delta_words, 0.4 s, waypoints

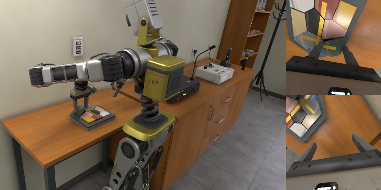R -121 565 1283, -32 94 11, -27 -20 94, 110. L -285 629 1125, -1 100 -1, -60 -1 -80, 62. Base. Camera 1502, 5 41 91, 99 -11 0

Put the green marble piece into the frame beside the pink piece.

R right 0 L right 1 down 1 away 4 cw 4 close 10 B499501500
